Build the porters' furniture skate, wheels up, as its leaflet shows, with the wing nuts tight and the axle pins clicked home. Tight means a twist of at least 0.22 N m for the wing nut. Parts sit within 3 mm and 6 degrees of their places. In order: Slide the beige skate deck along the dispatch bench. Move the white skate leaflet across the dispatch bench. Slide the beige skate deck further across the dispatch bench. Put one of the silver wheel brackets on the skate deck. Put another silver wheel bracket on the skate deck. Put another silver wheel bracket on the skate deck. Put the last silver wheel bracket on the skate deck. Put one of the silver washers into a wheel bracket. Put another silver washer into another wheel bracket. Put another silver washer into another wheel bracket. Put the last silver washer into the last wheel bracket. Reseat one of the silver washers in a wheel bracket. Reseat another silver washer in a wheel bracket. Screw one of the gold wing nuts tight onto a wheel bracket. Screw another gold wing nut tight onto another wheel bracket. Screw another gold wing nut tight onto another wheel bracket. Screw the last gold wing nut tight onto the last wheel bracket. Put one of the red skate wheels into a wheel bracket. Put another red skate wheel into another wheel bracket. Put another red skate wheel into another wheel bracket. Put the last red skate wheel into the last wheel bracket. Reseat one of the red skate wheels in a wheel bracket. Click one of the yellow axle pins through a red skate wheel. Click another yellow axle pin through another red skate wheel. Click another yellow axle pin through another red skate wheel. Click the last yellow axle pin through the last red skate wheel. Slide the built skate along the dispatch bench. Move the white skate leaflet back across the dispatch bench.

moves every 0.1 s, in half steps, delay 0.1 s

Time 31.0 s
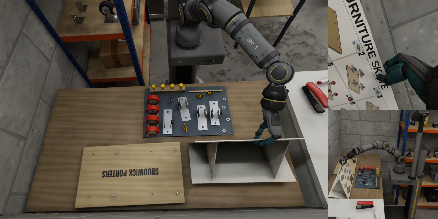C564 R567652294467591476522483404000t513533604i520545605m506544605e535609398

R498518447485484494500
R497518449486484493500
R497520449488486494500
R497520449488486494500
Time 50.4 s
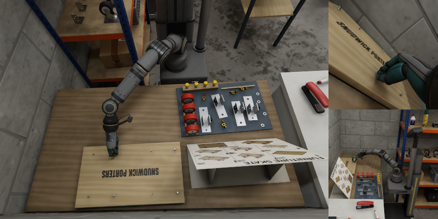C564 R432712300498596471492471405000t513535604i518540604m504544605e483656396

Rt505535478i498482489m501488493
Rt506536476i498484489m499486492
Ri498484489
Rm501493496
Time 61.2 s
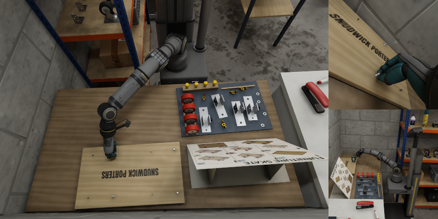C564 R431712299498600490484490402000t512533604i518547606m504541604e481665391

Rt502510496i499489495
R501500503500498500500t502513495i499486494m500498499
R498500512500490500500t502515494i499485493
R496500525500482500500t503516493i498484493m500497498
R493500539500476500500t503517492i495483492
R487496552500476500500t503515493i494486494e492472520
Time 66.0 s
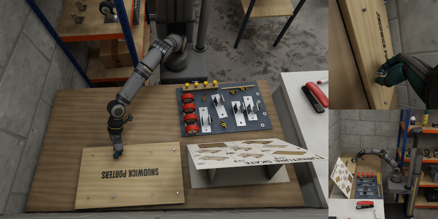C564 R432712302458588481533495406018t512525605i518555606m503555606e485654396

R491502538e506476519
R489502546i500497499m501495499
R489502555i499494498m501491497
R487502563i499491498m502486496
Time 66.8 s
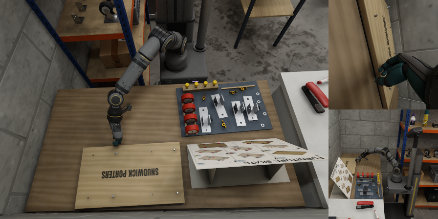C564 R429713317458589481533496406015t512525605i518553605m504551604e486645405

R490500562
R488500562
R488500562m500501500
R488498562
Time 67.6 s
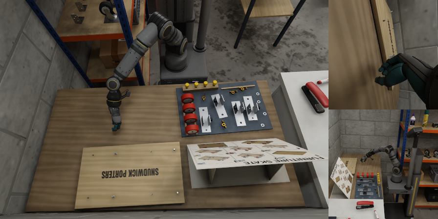C564 R426712335458589481533496406016t512525605i518553605m504554605e486638416

hold
hold
hold
hold
R500478500
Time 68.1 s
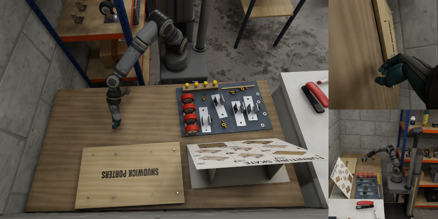C564 R426713336458589481533496406016t512525605i518553605m504554605e486638417

R500456500
R500436500
R500432500
R500448500
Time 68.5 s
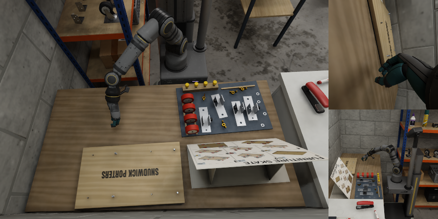C564 R426705336458589481533496406016t512525605i518553605m504554605e488637419

hold
R498486499
hold
hold
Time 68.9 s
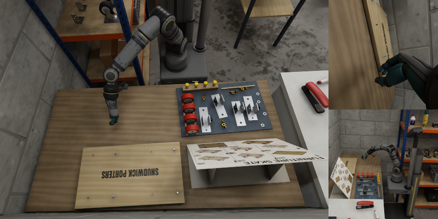C564 R426701336458589481533496406016t512525605i518553605m504554605e489636420

hold
R500500500
hold
Rt504501500i500504501m500501500
Rt524512497i501519501m500510503
Rt539527487i503543494m499538503
Rt537541473i504553483m500561490
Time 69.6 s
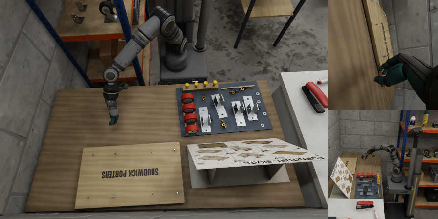C564 R426701336458589481533496406018t520527605i518560606m504556606e489636420

Rt517547464i503545476m500556481
Rt496539468i502524482
Rt490522482i501511490m500513490
Rt492508495i500501499
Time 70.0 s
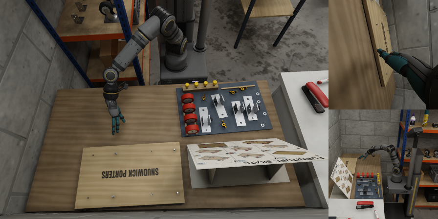C564 R426701336458589481533496406028t557578569i522616586m503621594e489636420

Rt498501500i499486509m500493505
Rt502498502i498465512m501473511
Rt503496503i498458504m501456506
Ri498466496m500460498
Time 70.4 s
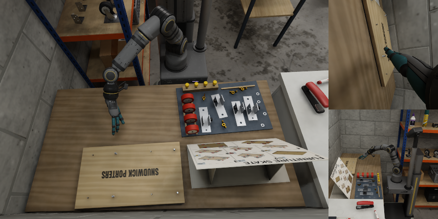C564 R426701336458589481533496406003t551584565i521593595m504605600e489636420

Rt504497501i499484495
Rt503498500i500493496m500491496
Rt502498501m500495497
Rt500499501
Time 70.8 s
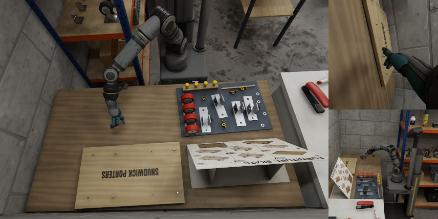C564 R426701336458589481533496406000t554581566i520568589m504573595e489636420

R504494488501512494500
R512486468502534483500
R521484443504558471500
R527486426505576460500
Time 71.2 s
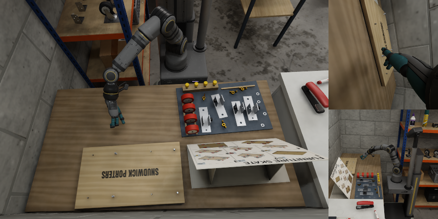C564 R426700334461591485525495403000t554580567i520567588m504571593e490637417

R532492417505586455500
R534494414502592454500e541552409
R535496412497594453500e540562410
R534496414491594452500e534566414
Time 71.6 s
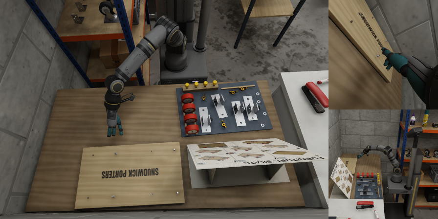C564 R431700324477597500488497401000t554580567i520567588m504571593e493641408

R536498415486594454500e525568425
R535500417478594455500
R535504419475596458500
R535510419472596458500
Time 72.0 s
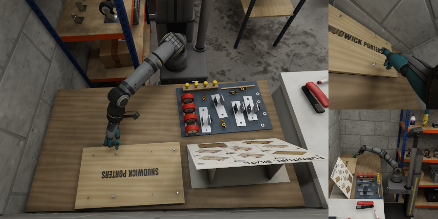C564 R437699310505600498437501422000t554580567i520567588m504571593e498654394

R533528429474584464500
R526556446478566473500
R518564466483542484500
R508548484490524493500
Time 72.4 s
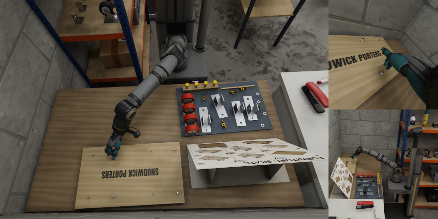C564 R442704299518596480411507454000t554580567i520567588m504571593e499662388

R504526493
hold
hold
hold
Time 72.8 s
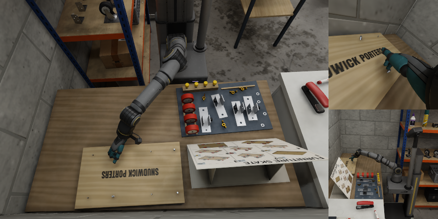C564 R443708298518595476408508460000t554580567i520567588m504571593e501663387

hold
R498510499
R497522496
R496532495
R496534495498500499500
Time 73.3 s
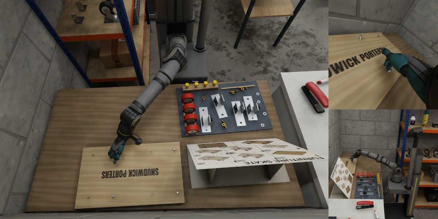C564 R443710297518595476408508461000t554580567i520567588m504571593e501664387

R496526498
hold
R498508504
R495502509
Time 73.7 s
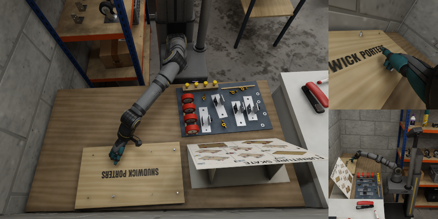C564 R443714297519595475408508461000t554580567i520567588m504571593e501665386

R494500515
R493500517
R493498517
R491500518
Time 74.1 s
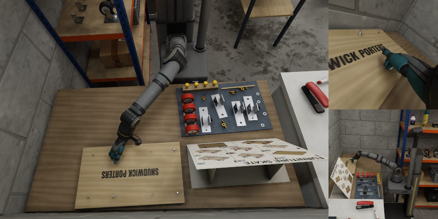C564 R442715298519595475409508460000t554580567i520567588m504571593e501663387

hold
hold
R492498511m498499499
Rm497498499
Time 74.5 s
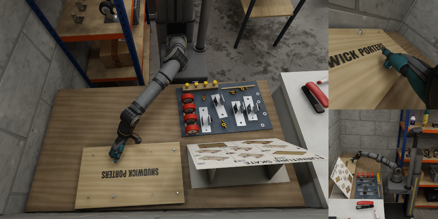C564 R442715299519595475409508459000t554580567i520567588m506572594e502662388

hold
R493498510m496498499
hold
R491498513
R489498517m496497499
R490498519
R489498521
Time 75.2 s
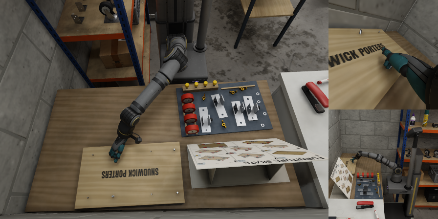C564 R442715300519595475409508458000t554580567i520567588m506571594e502661388

Rm496497498
hold
Rm496497498
Rm495498499
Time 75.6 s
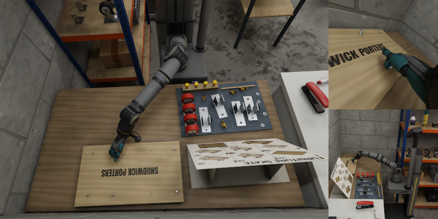C564 R442715301519595475409508459000t554580567i520567588m505571593e502661389

hold
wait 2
R489498521
R487498534
R485498546
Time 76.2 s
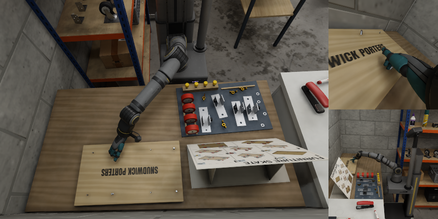C564 R441715301519595475409507458000t554580567i520567588m504570593e502660389

R484498557
R483498563503508499500
R484498561e519470524
R484500561
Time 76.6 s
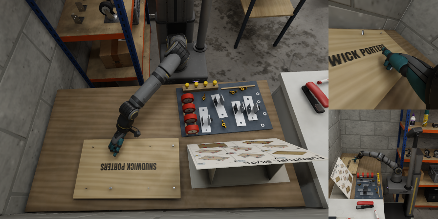C564 R440715308519595475409508459000t554580567i520567588m503570593e504655393

R483498563500508500500
R483498563m498500500
R483498563
R484498561
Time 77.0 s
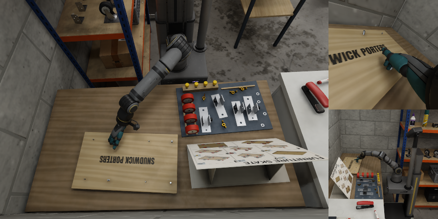C564 R439715316518595475408507461000t554580567i520567588m503570593e506650396

R483498563500506500500m499500499
R483498563
R483500563
R483498563503506499500
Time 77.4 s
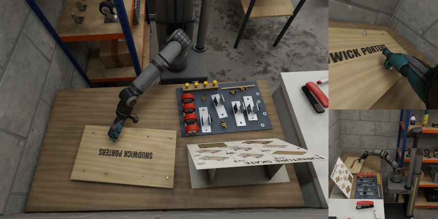C564 R437715324518595474408507462000t554580567i520567588m504571593e506646401

R485498560
R487498547503506499500
R490498531500506500500
R493498519
